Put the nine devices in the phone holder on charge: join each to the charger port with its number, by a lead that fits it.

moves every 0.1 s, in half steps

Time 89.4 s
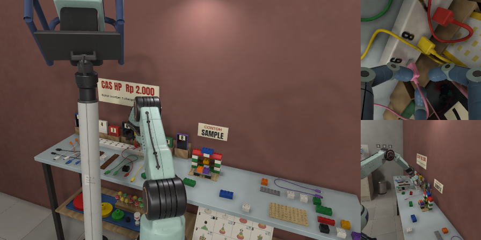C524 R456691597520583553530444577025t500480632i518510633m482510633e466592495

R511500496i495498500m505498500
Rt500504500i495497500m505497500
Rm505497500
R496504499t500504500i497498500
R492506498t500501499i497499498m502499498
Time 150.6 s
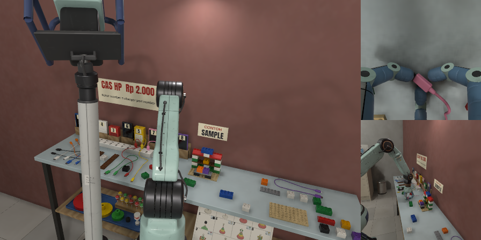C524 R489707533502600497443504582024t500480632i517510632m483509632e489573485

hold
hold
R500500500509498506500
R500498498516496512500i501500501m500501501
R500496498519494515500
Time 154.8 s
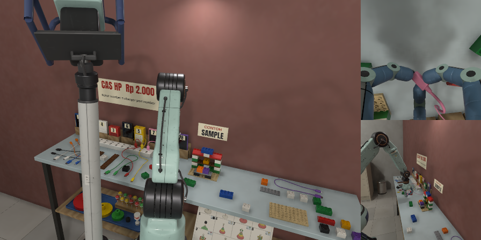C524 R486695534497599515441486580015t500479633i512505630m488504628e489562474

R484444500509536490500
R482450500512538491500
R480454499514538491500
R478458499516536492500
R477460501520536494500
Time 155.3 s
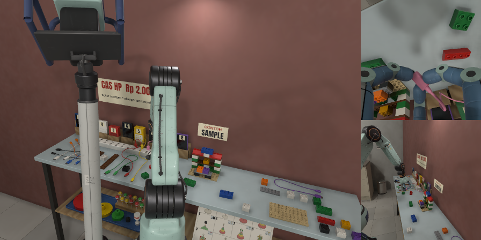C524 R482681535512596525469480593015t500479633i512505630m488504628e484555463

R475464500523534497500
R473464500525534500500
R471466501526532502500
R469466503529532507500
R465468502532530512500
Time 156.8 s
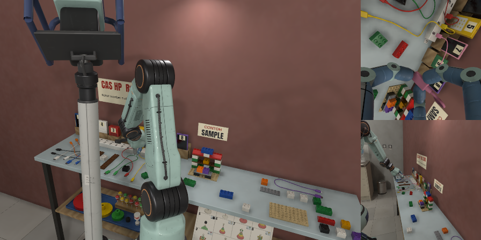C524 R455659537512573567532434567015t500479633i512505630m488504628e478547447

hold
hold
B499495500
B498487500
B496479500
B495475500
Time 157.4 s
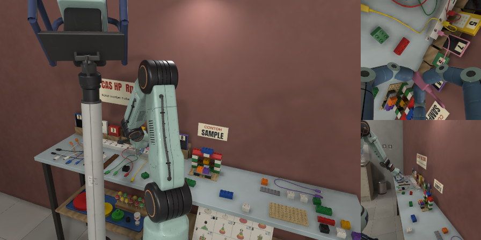C524 R459660536512574567532434567015t500479633i512505630m488504628e483547445

B496477500
B497483500
B498491500
hold
hold
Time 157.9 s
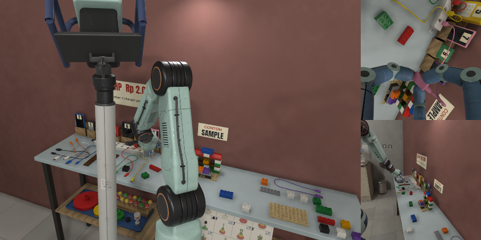C524 R467659533512573567532434567015t500479633i512505630m488504628e490547443

hold
hold
hold
hold
hold
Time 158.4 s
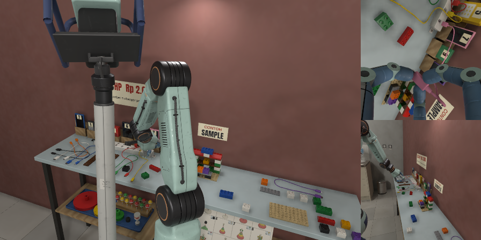C524 R467660533512573567532434567015t500479633i512505630m488504628e490547443

R505498514
R512496527
R517496543
R522494556
R527492576
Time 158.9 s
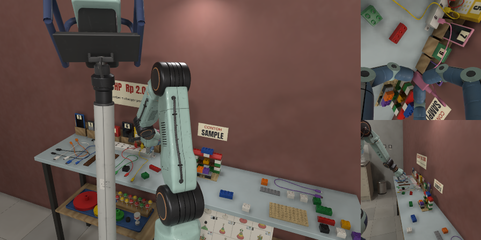C524 R470659541512574567533434567015t500479633i512505630m488504628e490549447

R535492597
R541494606
R542496610
R540498608
R539500604
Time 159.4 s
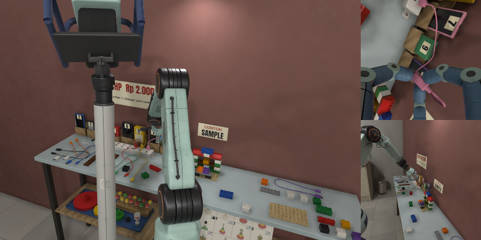C524 R480658570512574566533434568015t500479633i512505630m488504628e491557462

R534502592
R529504577
R523506559
R517506543
R507504522
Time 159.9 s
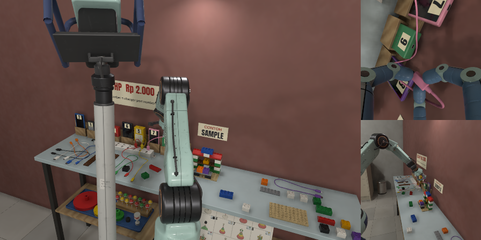C524 R488660589512574567533434567015t500479633i512505630m488504628e493567474

hold
hold
R500500500
Rt500490501
Rt500484503
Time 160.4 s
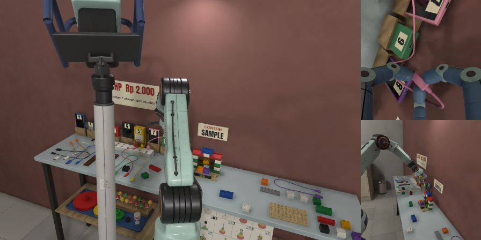C524 R488660590512573567533434567016t500478633i512505630m488504628e493567475

Rt500484503
Rt500484502
Rt500484501
Rt500484500
Rt500481501
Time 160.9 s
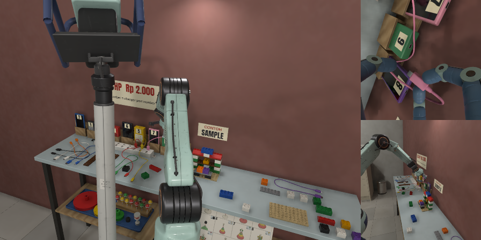C524 R488660589512573567533434567033t500451637i512504630m488504628e493567475

Rt500480500
Rt500484500
Rt500487500
Rt500490500
hold
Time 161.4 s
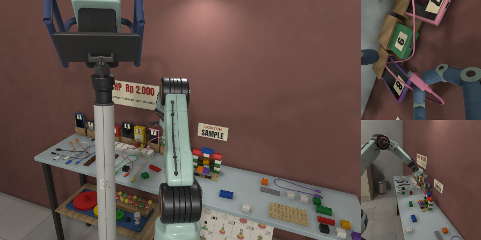C524 R488660589512573567533433567049t500427637i512504630m488504628e493567475

hold
R497510514504498499500
R494520525511496498500
R494524527513496499500
R495522523515498499500
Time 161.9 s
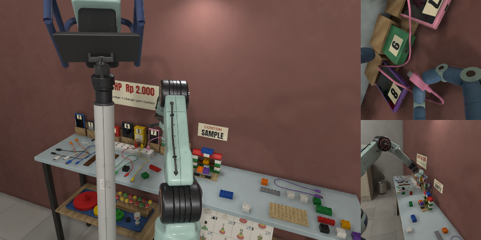C524 R487663594511569571531430564051t500424637i512504630m488504628e492571478

R495520521515498499500
R493522519513496499500
R494524517512496501500
R497524514510496500500
R498514508
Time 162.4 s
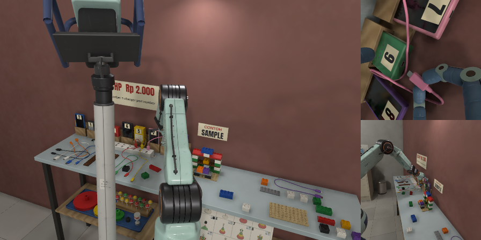C524 R485670598509561579529423557051t500424637i512504630m488504628e492576482

R499504504
R498500500502500500500
R500500500
hold
hold
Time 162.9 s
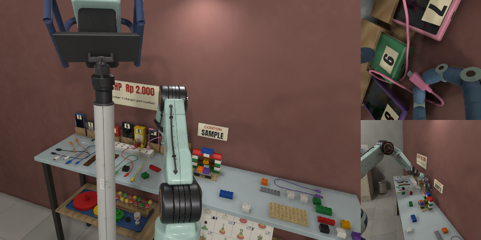C524 R485670599508560579529422556051t500424637i512504630m488504628e492577483

R503504505509500498500
R503508507515500495500
R501506506511500496500
hold
hold
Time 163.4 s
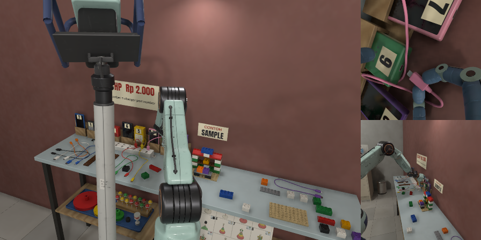C524 R486671600510554584527418550051t500424637i512504629m488503628e491578484

R500504500502488499500
R498508500505478497500
R500512500503484497500
R500514502
R499514504
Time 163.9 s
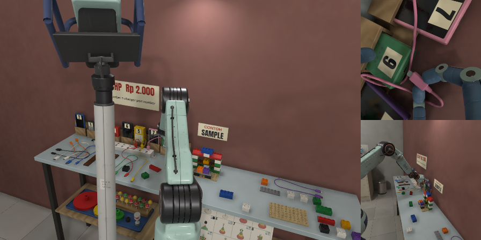C524 R485673600502552585520416551051t500424637i512504630m489503627e493579485

R499512504
R501508502
R504506501499500498500
R501506502494500488500
R499506504492500482500
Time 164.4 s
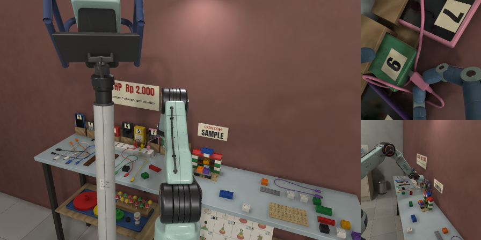C524 R486675600505553585517416552051t500424637i513505630m489503627e492580485

R497506503493500486500
hold
hold
hold
R500498502
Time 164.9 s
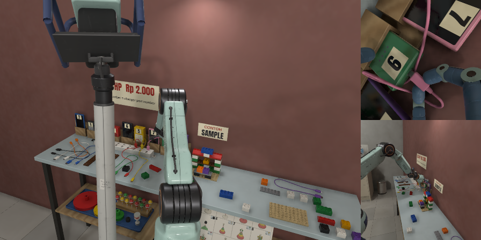C524 R485675600508555583512417554051t500424637i512505630m489503626e491580485

R500492502500498502500
R500492502503492505500
R501494502506486510500
R501496502503488507500
hold
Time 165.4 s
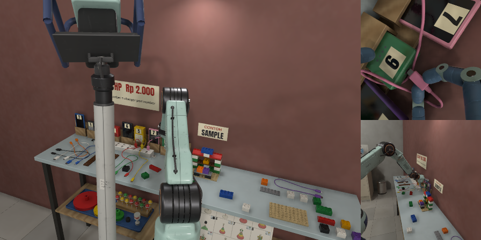C524 R485673600500554584512416553051t500424637i513504630m489501626e494579485

R501498504500498500500
hold
hold
R501488502
R500476502
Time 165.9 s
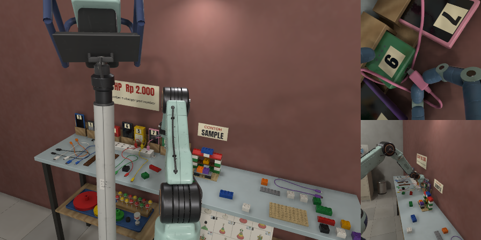C524 R485673600499554584512416553051t500424637i513504630m490500626e494579484

R497472503
R497476505
R497484503
hold
hold
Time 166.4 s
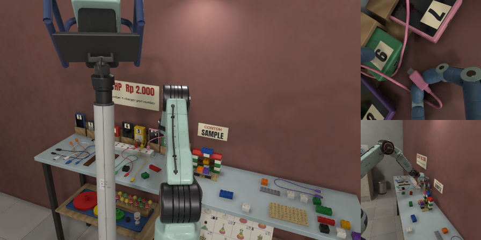C524 R485668600499554584512416553051t500424637i513504630m490500626e494576483

hold
R498492489500498500500
R494484474498498500500
R489472458499498498500
R488462446499498494500
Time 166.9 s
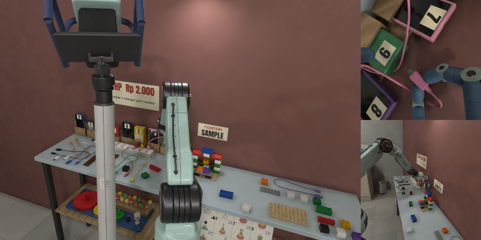C524 R483664595499554584510416554051t500424637i513504630m489501626e494572479

R488448438501502488500
R489438434502504484500
R490430436503506480500
R492428437501508478500
R494436429496508474500
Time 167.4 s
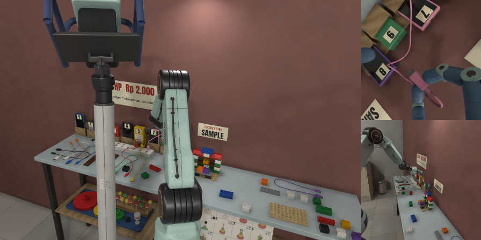C524 R481647578509551585499414552051t500424637i513504630m489501626e492557462

R495456423488508473500
R502494420476510472500
R510530422466512471500
R514552431457510473500
R517558444454510477500
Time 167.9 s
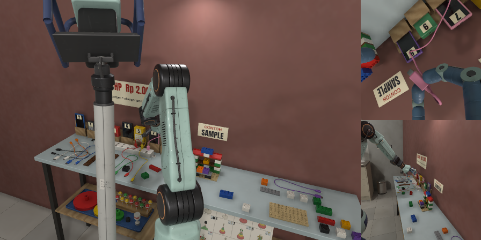C524 R483648557530564570483431570051t500424637i513504630m489502626e490551451

R518558451453510483500
R517562453449508488500
R514560458448506496500
R513562462446504502500
R510564465449504509500
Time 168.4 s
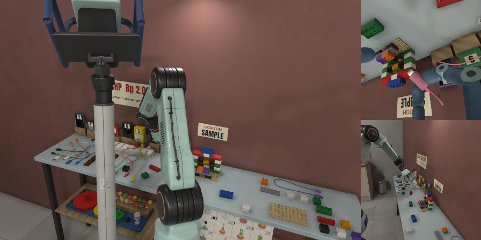C524 R488664544540585534483471594051t500424637i513504630m489502626e488556459

R512564468451504515500
R511566470452502522500
R510568474455500524500
R510574476458502529500
R507580479462502532500
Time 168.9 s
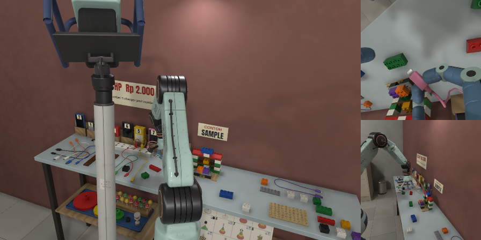C524 R490683535522597494486509599051t500424637i513504630m489502626e491566473

R506586485466502529500
R505588489472502524500
R504576493482502514500
R501562496491500504500
R500546498494500501500
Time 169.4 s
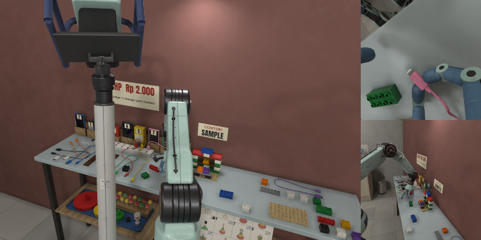C524 R491703531505596472485529595051t500424637i513504630m489502626e495582487

R500534498
R500518500498500500500
hold
Rt500489499i494500497
hold
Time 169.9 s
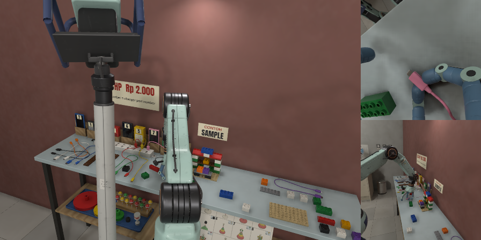C524 R491708531505595470485531594052t500422637i512504629m489502627e495586489

Rt500512505i507504503m494503506
Rt500517506i505503498m494503500
Rt500517506i508507506m492507506
Rt500517504i507510505m493509505
Rt500518503i506512505m494511505
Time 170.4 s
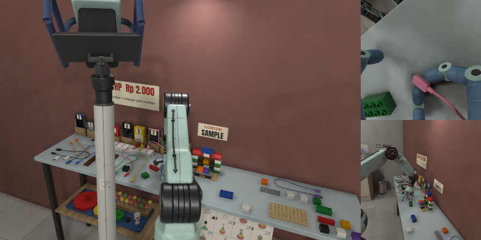C524 R491707531505595470485531594050t500435643i516506629m484505629e495586489

Rt500518503i505512505m495512505
Rt500518501i506512505m494512505
Rt500514500i507510504m494511504
Ri508508505m492509505
hold
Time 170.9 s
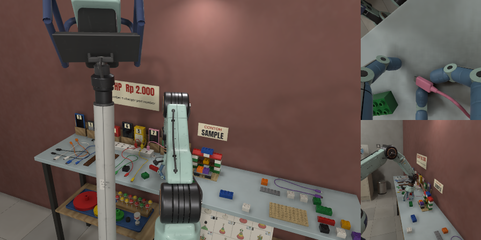C524 R491707531505595470485530594040t500460646i518513630m482512630e495585489

Rt500504499i503496503m495497503
Rt500503499i503493503m494495503
Ri502492502m494494503
Ri503493502m493495503
R500504498t500517488i498503502m503503502
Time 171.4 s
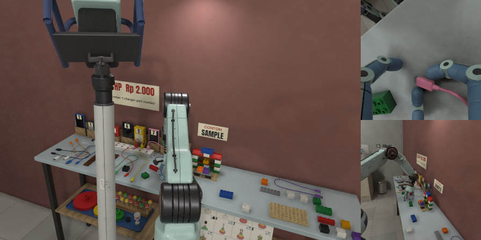C524 R491707531505595470485531594039t500461645i520505631m478505631e495586489

R500494498
R500480498504500501500t500513490i497506501
R500464502512500501500
R499452504522500503500t500503499
R499448506530500505500t500502498i495497497m506497497
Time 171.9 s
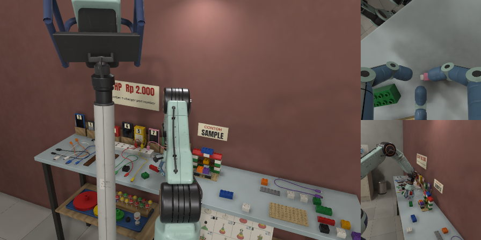C524 R491700532504597478485522596025t500478633i517510633m482510633e495578484

R500450510530500505500t500501500i500501500m501500500
R500458510524500504500t500501500i501501500
R498470508516500504500t500500501
R499486504
R500498502502500500500m499500500
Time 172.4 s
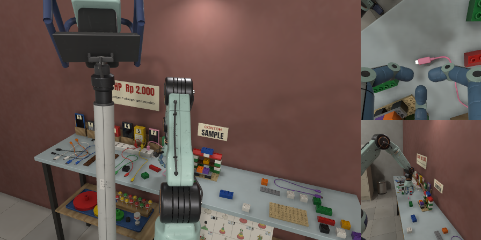C524 R490691534501600497484503599024t500480633i517510632m483510633e497567474

hold
R500500500m499500500
R500502500500494500500
R500510500500480500500
R500518502500466500500
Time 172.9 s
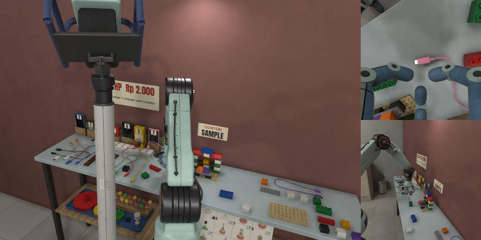C524 R490692534501600497478503597024t500480633i518510632m483510633e496567475

R500520502502462500500
R500516502502462500500
R500514500502462500500
R500514502502462500500
R500514502502462500500
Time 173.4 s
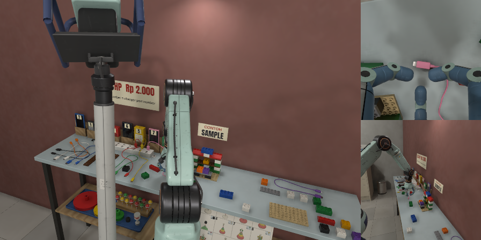C524 R490696535501600499444501583024t500480633i518510632m482510633e496569477

R500514502502462500500
R500514502502462500500
R500518502500464500500
R500520500500472500500
R500518500502482500500
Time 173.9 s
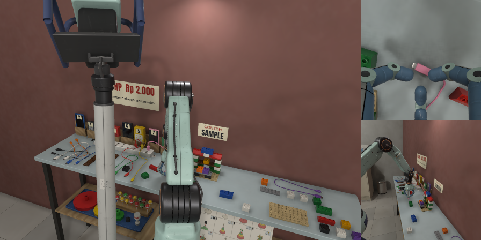C524 R490701535501600500420501560024t500480633i518510632m482510633e496572479

R500512500
R500504500500498500500
hold
hold
R500510500
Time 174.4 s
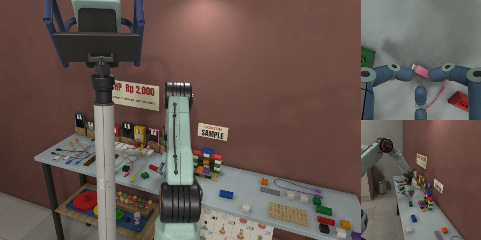C524 R490702536500600500418500557024t500480633i518510632m482510633e496573480

R500518500
R500518500
R500514500
R500512500
R500510500
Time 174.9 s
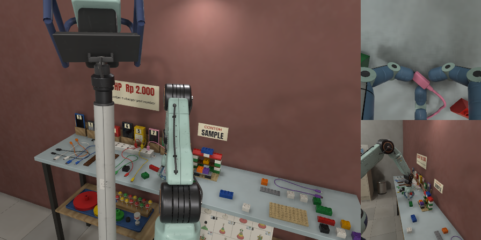C524 R490707535500600500418500557024t500480633i518510632m482510633e496575482

R500506500
R500504500
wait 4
R500500502
hold
R498500501t500500501
hold
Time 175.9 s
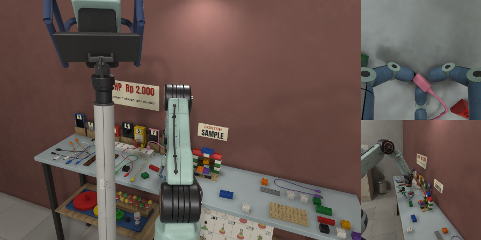C524 R490707536500600500418500557024t500480633i518510632m482510633e496575482

R500500500
hold
hold
hold
hold
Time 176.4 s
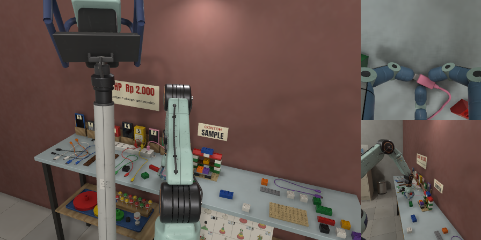C524 R490707536500600500418500557024t500480633i518510632m482510633e496575482

R498492501501498502500
R495486503503496505500
R493488503504494507500
R493494504504492509500
R495502505503494507500
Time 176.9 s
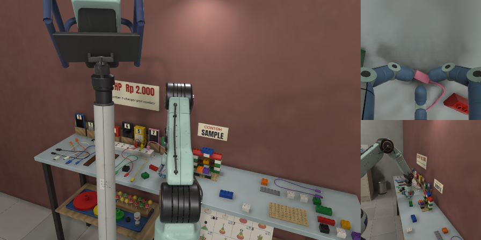C524 R488705537495600503416494553024t500480633i518510632m482510633e497574481

R498508501
R498510500
R500510500
hold
Rt500499500
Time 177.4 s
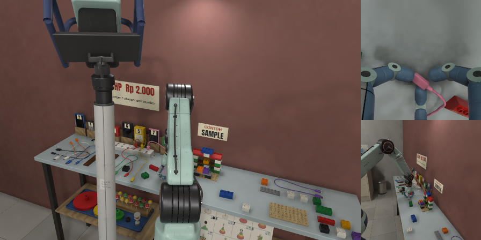C524 R488706537494600503416493553024t500481632i518510632m482510633e497575481

hold
Rt500499501
hold
hold
hold
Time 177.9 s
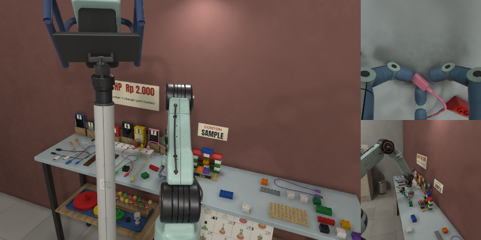C524 R488706537494600503416493553025t500480632i518510632m482510633e497575482

R498502500501500502500t500500501
R498500500506500510500
R500500500509500514500
R502500500508500510500
R500500500503500505500
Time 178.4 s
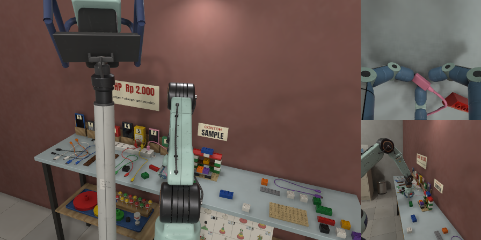C524 R488706537487599509416485553024t500480633i518510632m482510633e499573481

hold
hold
hold
hold
R500502502
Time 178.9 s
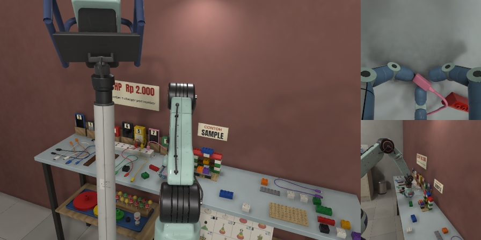C524 R488706537487599508416484553025t500480633i518510632m482510633e499573481

R498502501t500500499
R498500501
hold
hold
hold
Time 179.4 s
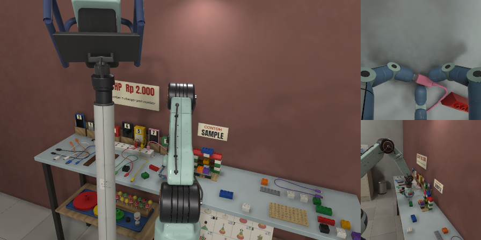C524 R487706537487599508416484553025t500480632i518510632m482510633e499574481

hold
R500492502
R497486503
R494488507500498500500
R492494508500496500500
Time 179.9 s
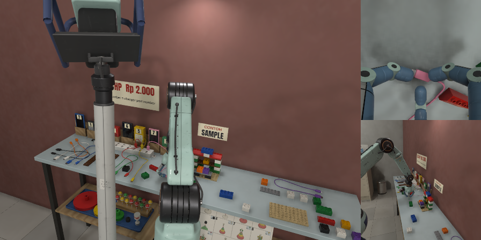C524 R487704538486599508416484552025t500480632i518510632m482510633e499573480

R494502507
R498508501
R500512500
R500510500
R500506500
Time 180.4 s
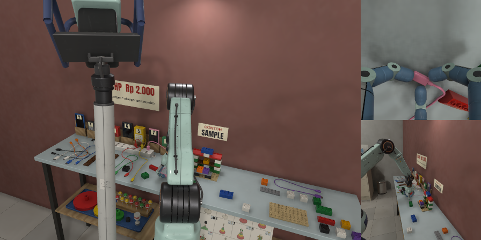C524 R486706539486599508415484551024t500480632i518510632m482510633e498574481

R500504500t500500501
hold
hold
Rt500499502
hold
R498504500494500492500t500498503
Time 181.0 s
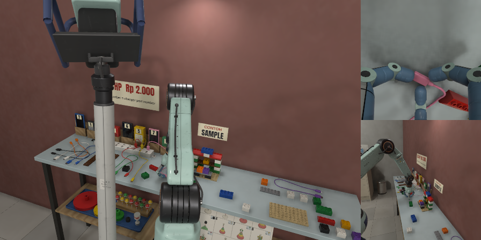C524 R486706539486599508415484551024t500481632i518510632m482510633e499574481

R498506500488500481500
R498506501492500484500
R498506501496500493500
hold
R500504500500500500500
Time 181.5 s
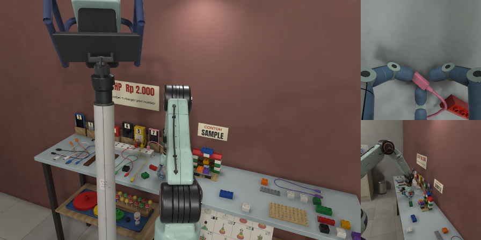C524 R486706538496600502414496552025t500480633i518510632m482510633e495576483

R500504502
hold
R500504500504500507500
R500502500507500514500
R502502500507500512500
